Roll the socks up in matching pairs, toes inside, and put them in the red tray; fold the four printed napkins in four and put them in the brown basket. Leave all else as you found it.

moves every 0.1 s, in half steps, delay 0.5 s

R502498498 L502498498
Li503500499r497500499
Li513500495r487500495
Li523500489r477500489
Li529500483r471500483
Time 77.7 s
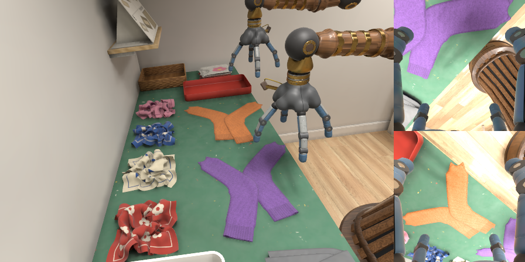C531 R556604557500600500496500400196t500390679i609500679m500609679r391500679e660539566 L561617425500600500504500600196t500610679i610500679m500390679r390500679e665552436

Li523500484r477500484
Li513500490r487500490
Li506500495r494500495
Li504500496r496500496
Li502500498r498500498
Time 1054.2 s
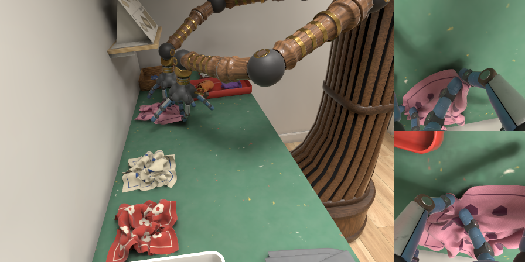C531 R447651579491600499457496410018t500474683i640500661m500512679r360500661e524539645 L468646526488599509535513407000t500512680i646500657m500495672r354500657e544565441

Rt500497497m500507501
Rt500493498
Rt500495497m500507501
Rt500499498m500507501
Rt500501498m500507500
Rm500507500
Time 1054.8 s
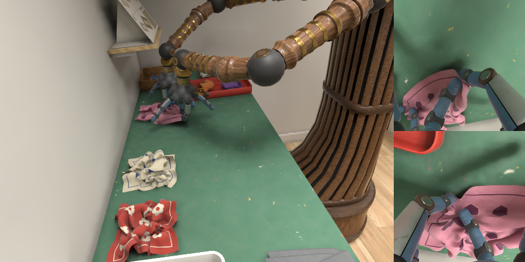C531 R447651579491600499457495410019t500474683i640500661m500513679r360500661e524539645 L468646526488599509535513407000t500512680i646500657m500495672r354500657e544565441

Rm500507500
Rm500506499
hold
hold
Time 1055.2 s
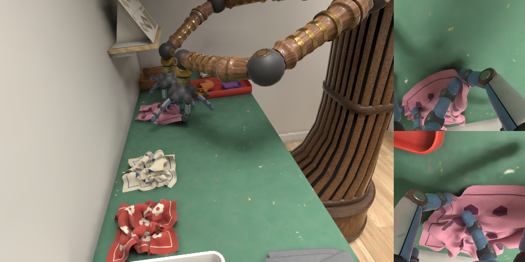C531 R447652579491600499457495410032t500470679i640500661m500522680r360500661e524539645 L468646526488599509535513407000t500512680i646500657m500495672r354500657e544565441

hold
hold
hold
hold
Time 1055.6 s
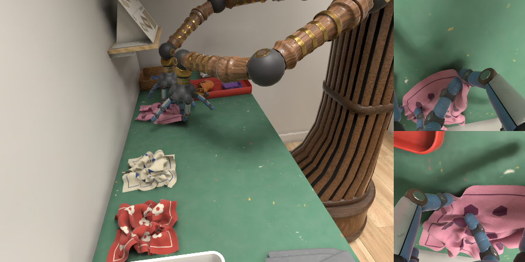C531 R447652579491600499457495410039t500470679i640500661m500529679r360500661e524539645 L468646526488599509535513407000t500512680i646500657m500495672r354500657e544565441

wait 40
R504498500502490500500
R504500500504480500500
R506502500506476500500
R506502502506476498500e495502480
R506502502506476498500
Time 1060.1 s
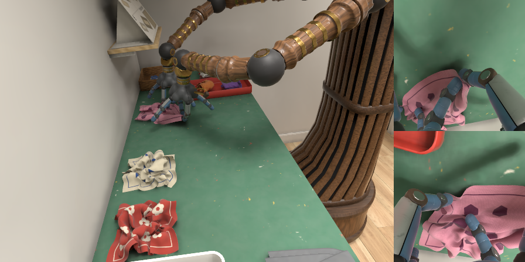C531 R447652579491600499457495410040t500470679i640500661m500530679r360500661e524539645 L468646526488599509535513407000t500512680i646500657m500495672r354500657e544565441

R504500500504478500500
R504506500502488500500
R502510500
R502512500
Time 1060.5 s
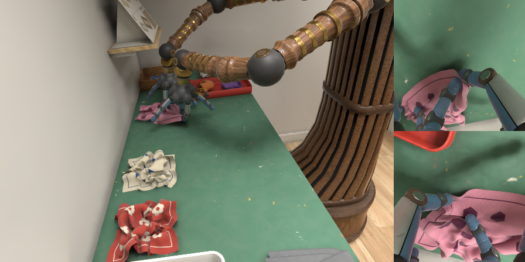C531 R448652580493600501473499404040t500470679i640500661m500530679r360500661e523539644 L468646526488599509535513407000t500512680i646500657m500495672r354500657e544565441

R504510500
R504506500
hold
Rm501502501
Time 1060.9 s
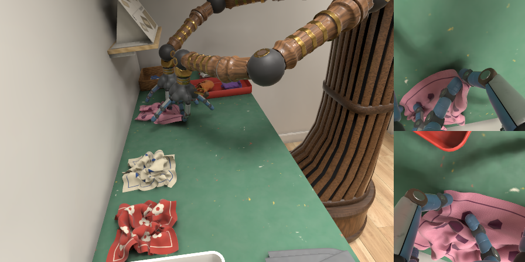C531 R448654580493600503483501401040t500470679i640500661m500530679r360500661e523540643 L468646526488599509535513407000t500512680i646500657m500495672r354500657e544565441

Rm502502502
Rm502503502
Rm503503503
Rm503504503
Rm503505503
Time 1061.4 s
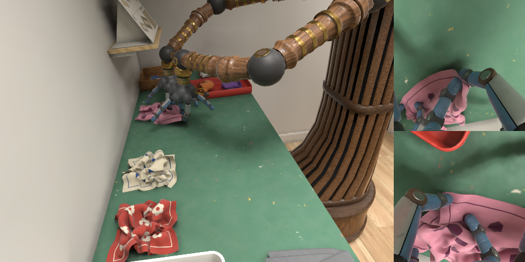C531 R448655579493600502483501401039t500470679i640500661m500529679r360500661e523541643 L468646526488599509535513407000t500512680i646500657m500495672r354500657e544565441

Rm503506502
Rm502507502
Rt500510501m501492500
Rm500492500
Rt500510501
Rt500511500
Rt500510498
Rt500513496
Rt500513495
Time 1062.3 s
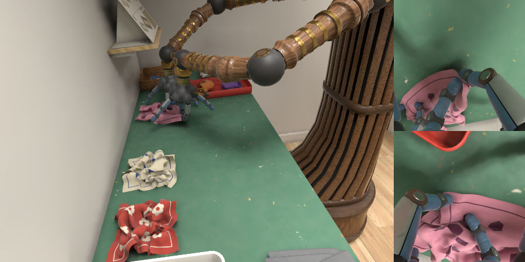C531 R448655579492600502483500401033t500475680i640500661m500528680r360500661e523541643 L468646526488599509535513407000t500512680i646500657m500495672r354500657e544565441

Rt500505498
Rt500496501
Rt500492503
hold
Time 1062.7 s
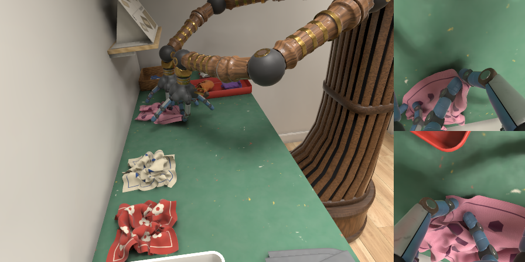C531 R448655580493600503483501402015t500487680i640500661m500522679r360500661e523541643 L468646526488599509535513407000t500512680i646500657m500495672r354500657e544565441

Rt500496501
Rt500495502
Rt500492502
Rt500491503
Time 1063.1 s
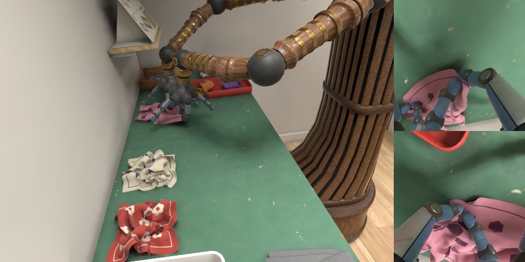C531 R448655579493600502483501401007t500493677i640500661m500519678r360500661e523541643 L468646526488599509535513407000t500512680i646500657m500495672r354500657e544565441

Rt500491504
hold
hold
Rt500502500m500500501
Rt500504500
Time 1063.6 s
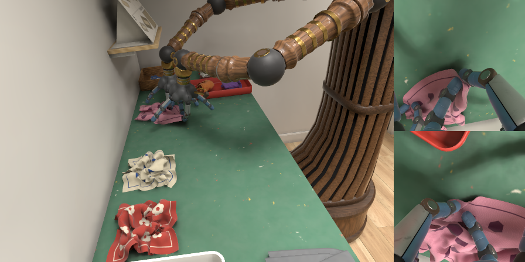C531 R448655579493600502483501401012t500488678i640500661m500519678r360500661e523541643 L468646526488599509535513407000t500512680i646500657m500495672r354500657e544565441

Rt500506499m500499500
Rt500506499
Rt500502500
Rt500497500
hold
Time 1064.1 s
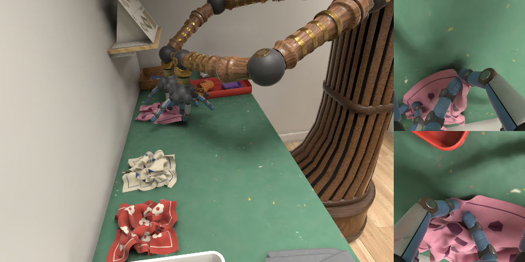C531 R448655579493600503483501401014t500487679i640500661m500520679r360500661e523541643 L468646526488599509535513407000t500512680i646500657m500495672r354500657e544565441

Rt500495500
Rt500498500
hold
hold
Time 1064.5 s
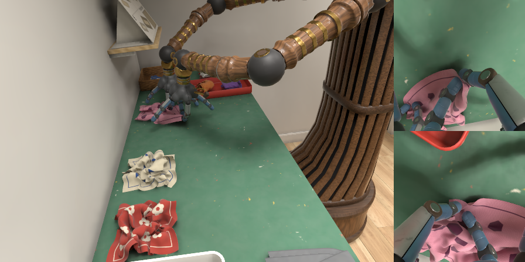C531 R448655579493600502483501401009t500492679i640500661m500520679r360500661e523541643 L468646526488599509535513407000t500512680i646500657m500495672r354500657e544565441

hold
hold
hold
hold
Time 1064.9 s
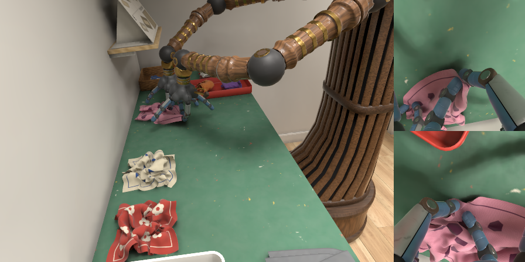C531 R448655579493600502483501401013t500487678i640500661m500520679r360500661e523541643 L468646526488599509535513407000t500512680i646500657m500495672r354500657e544565441

hold
hold
hold
hold
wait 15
